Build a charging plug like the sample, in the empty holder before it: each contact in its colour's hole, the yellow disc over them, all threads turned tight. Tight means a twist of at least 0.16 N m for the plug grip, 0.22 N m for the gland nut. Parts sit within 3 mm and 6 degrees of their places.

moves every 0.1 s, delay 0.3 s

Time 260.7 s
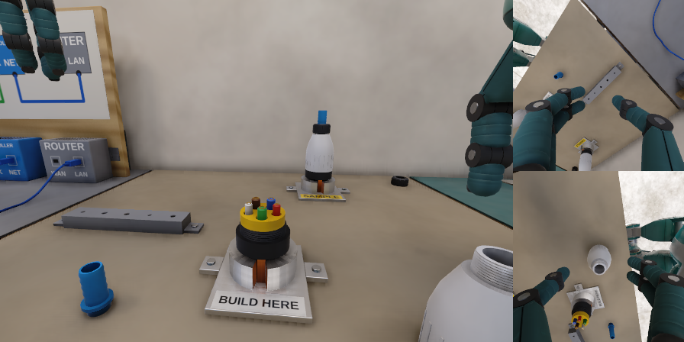C514 R537512277500600500473500404083t500449645i512549647m488550647e611461275 L439486320501600500446501584038t500529645i512473647m488473647e381451276 E506514

L500502500
hold
L500500500
L500500500500501500500
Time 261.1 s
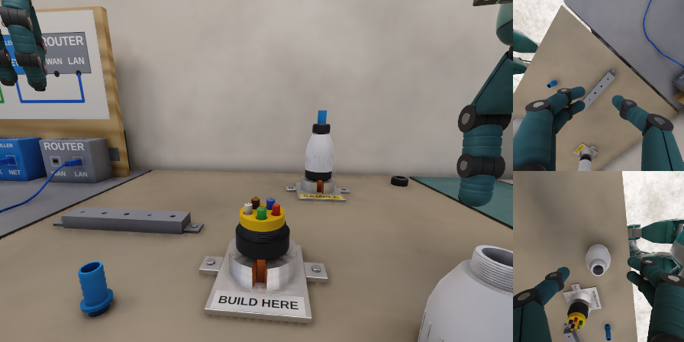C514 R536512277500600500475500403083t500449645i512549647m488550647e611461275 L435489321500600500448500586038t500529645i512473647m488473647e380452275 E506514

hold
hold
R498510501t500506500i500496500m500496500
R496521503t500507500i500495500m500495500
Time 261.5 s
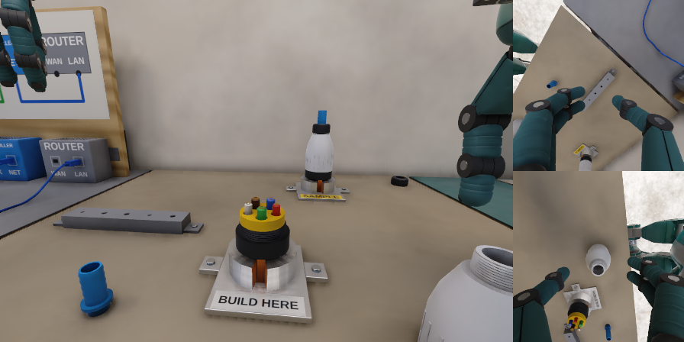C514 R536512277500600500475500403083t500449645i512549647m488550647e611461275 L435489321500600500449500586038t500529645i512473647m488473647e380452275 E506514

R495530503i500495500m500495500
R496533503t500502500i500495500m500495500
R498533502i500495500m500495500
R500529501t500501500i500495500m500495500
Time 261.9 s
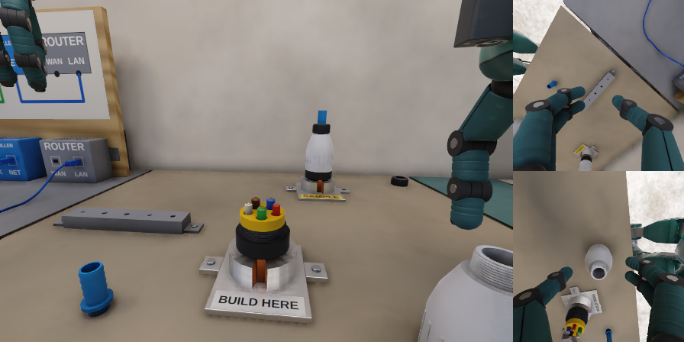C514 R532519278500600500474499403073t500455645i512545647m488546647e607466275 L432488321500600500449500586038t500529645i512473647m488473647e377451274 E506514

R500521500t500504500i500495500m500495500
R500514499t500505500i500495500m500495500
R500507499500500499500t500505500i500495500m500495500
Rt500505500i500495500m500495500
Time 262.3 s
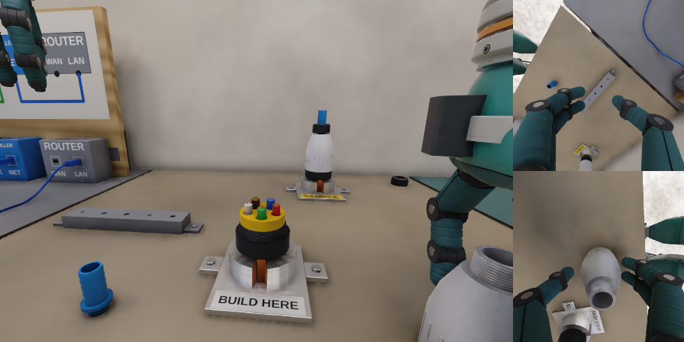C514 R534532279499600499475499403066t500456645i512540647m488540647e610475276 L435489321500600500449500586038t500529645i512473647m488473647e380452275 E506514

Rt500505500i500495500m500495500
Rt500505500i500495500m500495500
Rt500505500i500495500m500495500
Rt500501500i500495500m500495500
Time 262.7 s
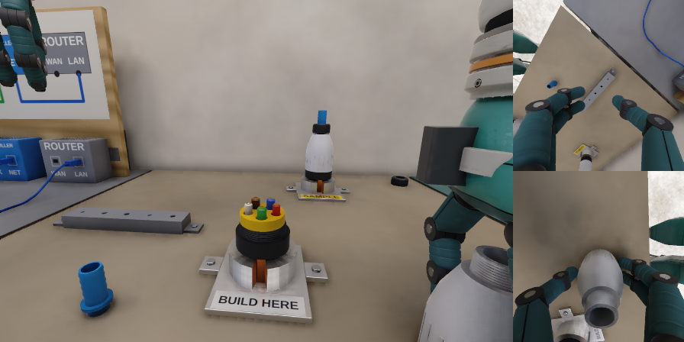C514 R534534279500600499474499403054t500463645i512534647m488534647e609476276 L435489321500600500449500586038t500529645i512473647m488473647e380452275 E506514

Rt500504499i500497499m500497499
Rt500513497i500491498m500491498
Rt500522494i500486496m500486496
Rt500523494i500484496m500484496
Rt500523494i500483496m500483496
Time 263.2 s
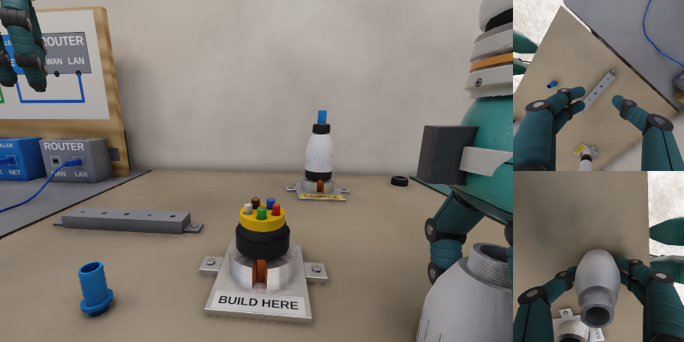C514 R534534279500600499475500403049t500465645i512531646m488531647e609476276 L435489321500600500449500586038t500529645i512473647m488473647e380452275 E506514

hold
R500498501
R498490502500497500500m500482496
R495480504500492500500
R485472510500481500500
R476468517500470500500
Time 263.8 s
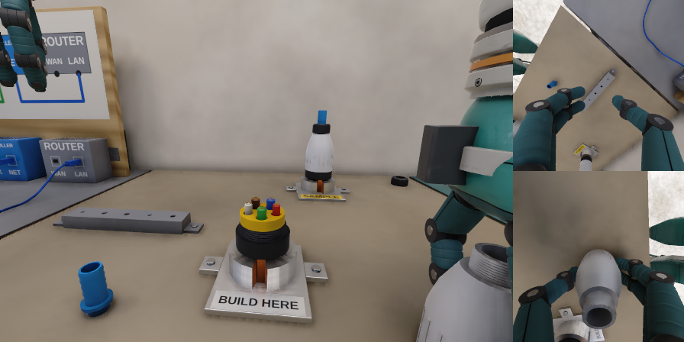C514 R534533279500600499475499403047t500467645i512531646m488531646e609475277 L435489321500600500449500586038t500529645i512473647m488473647e380452275 E506514

R471469521499463500500
R469473522499461500500e469485519
R468477522500460500500e468487517
R468480523500460500500e467491515
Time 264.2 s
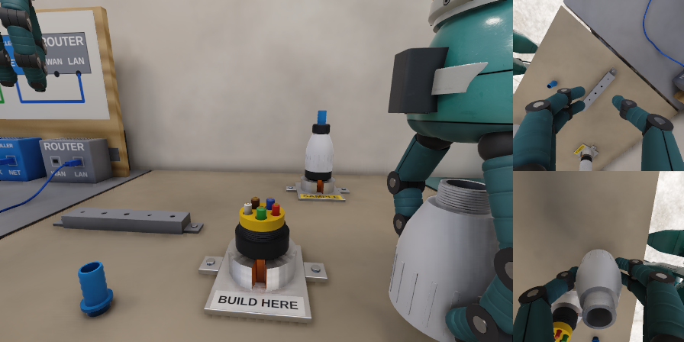C514 R527522284500600500508500400047t500467645i512531646m488531646e600469283 L435490322500600500449500586038t500529645i512473647m488473647e380453276 E506514

R466482525500461501500e464494514
R465487525500462500500e465494512
R469494522500469500500
R476501518500478500500
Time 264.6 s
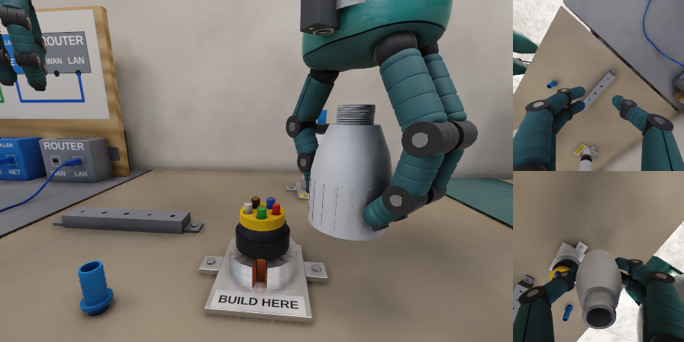C514 R513511294501600500562499422047t500467645i512531646m488531646e585464290 L435489321500600500449500586038t500529645i512473647m488473647e380452275 E506514

R486509511500487500500
R495509504501493501500
R499506500
hold
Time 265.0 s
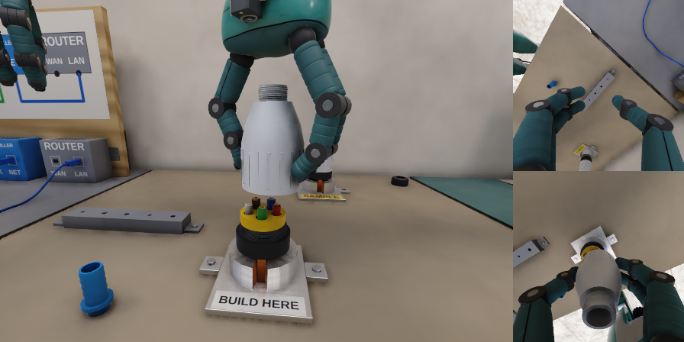C514 R501510302501600499588499453047t500467645i512530646m488531646e574464293 L435489321500600500449500586038t500529645i512473647m488473647e380452275 E506514

R500500500 L500500500
hold
hold
hold
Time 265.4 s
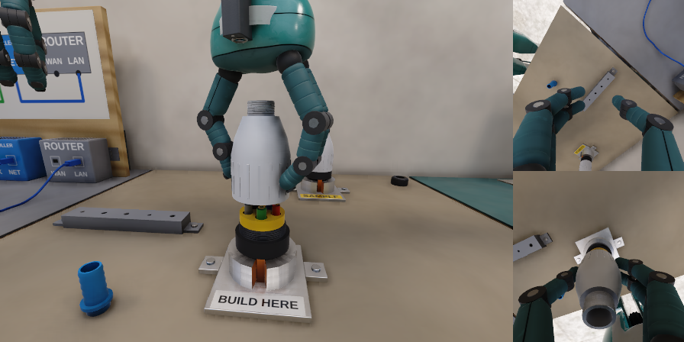C514 R500516303500600500590500456047t500467645i512531646m488531646e574468294 L435492321500600500449500586038t500529645i512473647m488473647e380456275 E506514

hold
R501501500
R502503501
R502504501
R501504500
R500505500
R500505500
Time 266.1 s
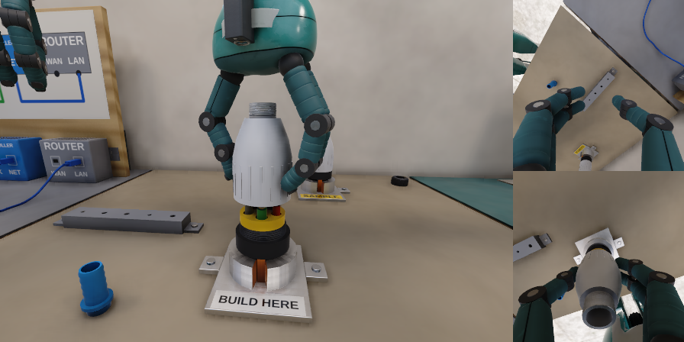C514 R501513303500600500590500456047t500467645i512531646m488531646e575466293 L435489321500600500449500586038t500529645i512473647m488473647e380452275 E506514

R500505500
R500505500
R500505500
R500505500
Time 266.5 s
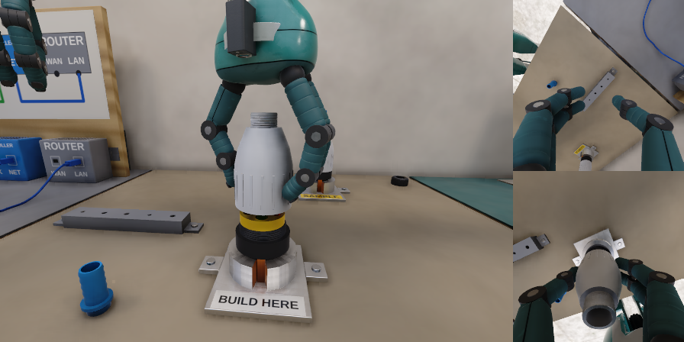C514 R501515303500600500590500456047t500467645i512531646m488531646e575467293 L435489321500600500449500586038t500529645i512473647m488473647e380452275 E506514

R500505500
R500505500
R500505500
R500505500
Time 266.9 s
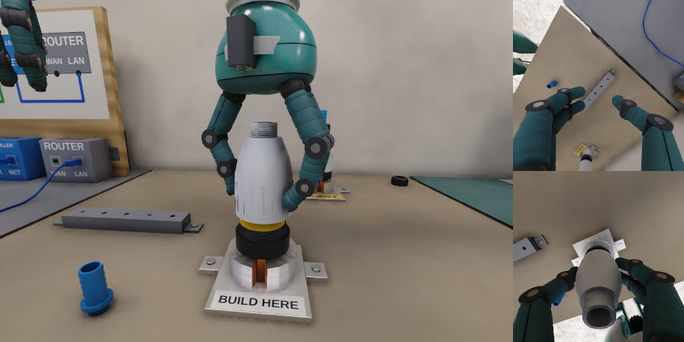C514 R501517303500600500590500456047t500467645i512531646m488531646e575468293 L435489321500600500449500586038t500529645i512473647m488473647e380452275 E506514

R500505500
R500505500
R500504500
R500500500
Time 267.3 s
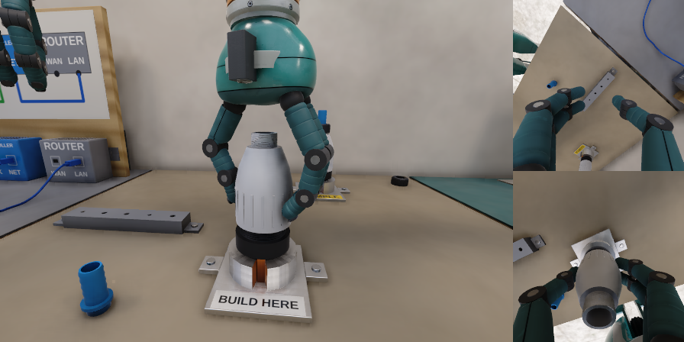C514 R501520303500600500590500456047t500467645i512530646m488531646e575469293 L435489321500600500449500586038t500529645i512473647m488473647e380452275 E506514

hold
hold
hold
hold
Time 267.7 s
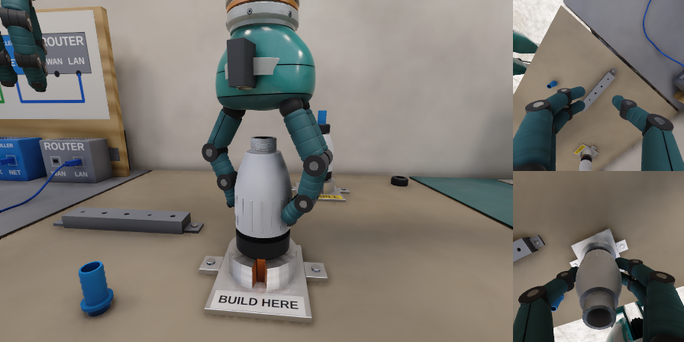C514 R498519303500600500590500456047t500467645i512531646m488531646e572469292 L433488321500600500449500586038t500529645i512473647m488473647e377451275 E506514

hold
R500500500500502500500
R500500500500517500500
R500501500500534500500
R500501500500543500500
R500502500500545500500
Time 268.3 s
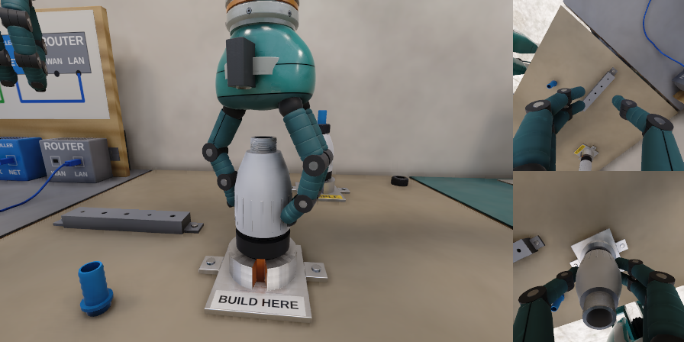C514 R501520303500600500585500447047t500467645i512531646m488531646e575470293 L435489321500600500449500586038t500529645i512473647m488473647e380452275 E506514

R499502500501546500500
R499502500501546500500
R499501500500545500500
R499501500500545500500
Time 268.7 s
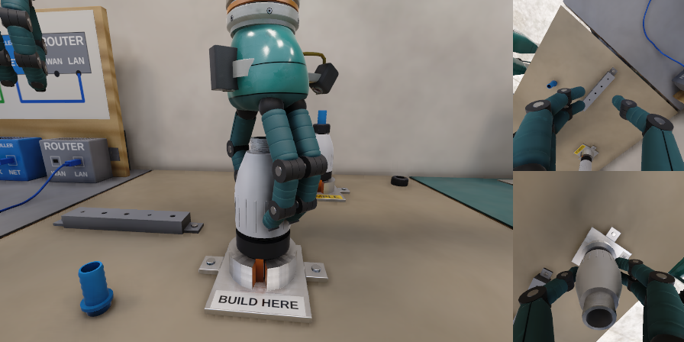C514 R498519302500600500535500406047t500467645i512531646m488531646e572470292 L433488321500600500449500586038t500529645i512473647m488473647e377451274 E506514

R499501500501545500500
R499501500501546500500
R499501501501546500500
R499501501501545500500
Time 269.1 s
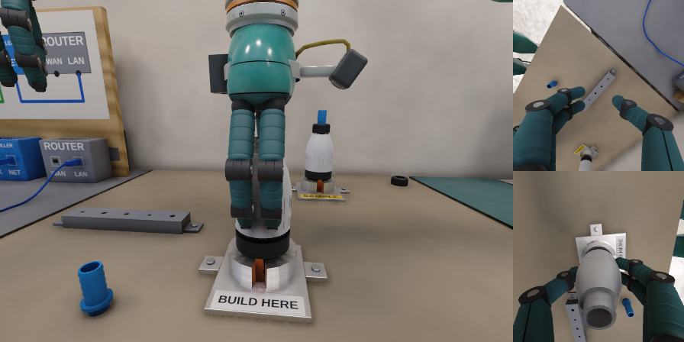C515 R501521303500600499470500405047t500467645i512531646m488531646e574472293 L435490322500600500449500586038t500529645i512473647m488473647e380453276 E506514

R499501501501545500500
R499501501501545500500
R499502501501546500500
R499501502501546500500
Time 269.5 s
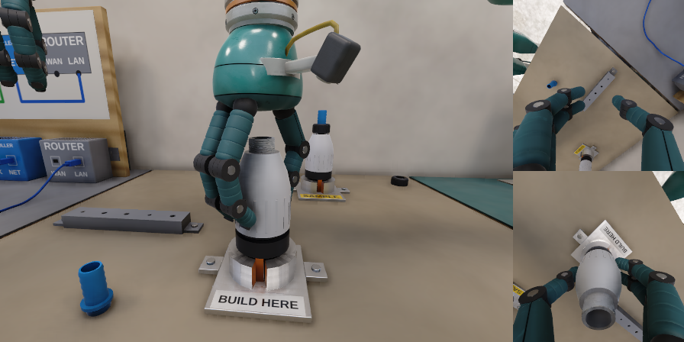C514 R501521303500600500417500444047t500467645i512531646m488531646e574473293 L435490322500600500449500586038t500529645i512473647m488473647e380453276 E506514

R500501502501546500500
R500502502501545500500
R500501502501545500500
R500501502501546500500
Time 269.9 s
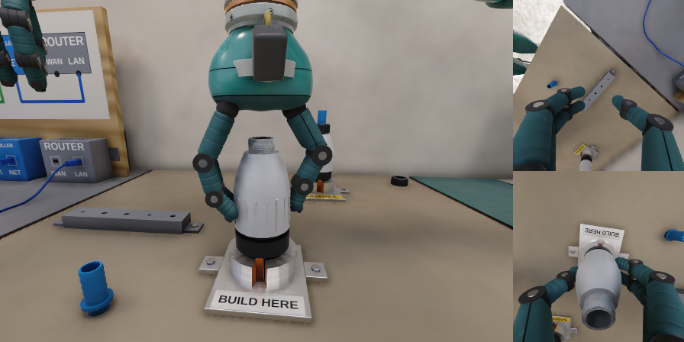C514 R500522303500600500400500508047t500467645i512531646m488531646e574474293 L435490322500600500449500586038t500529645i512473647m488473647e380453276 E506514

R500502502501546500500
R501501501501545500500
R501501501501545500500
R501501502501546500500
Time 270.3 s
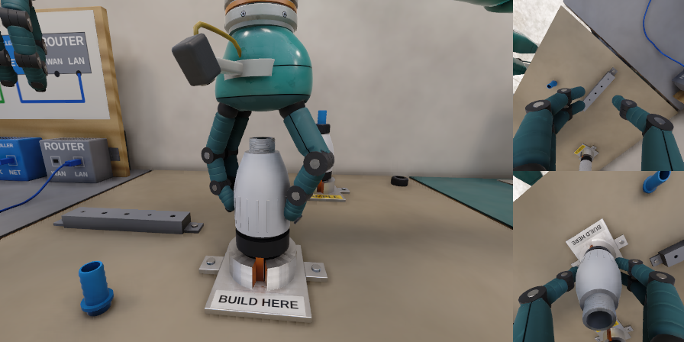C514 R498519303500600500427500568047t500467645i512530646m488531646e571473292 L433488321500600500449500586038t500529645i512473647m488473647e377451275 E506514

R501501501501546500500
R501502501501545500500
R501502501501545500500
R501501501501546500500
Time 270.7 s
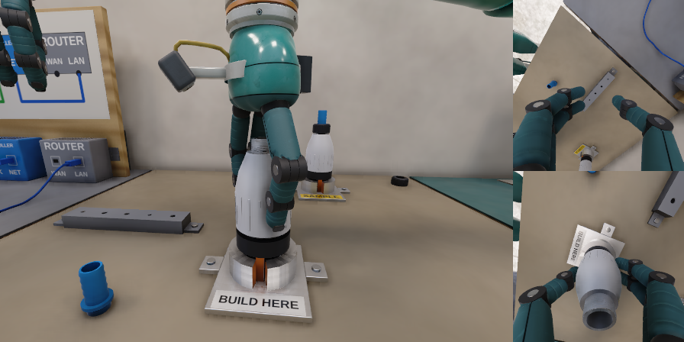C514 R498519303500600500485500599047t500467645i512530646m488531647e571474292 L433488321500600500449500586038t500529645i512473647m488473647e377451274 E506514

R501501501501546500500
R501501501501545500500
R501501501501545500500
R501502500501546500500
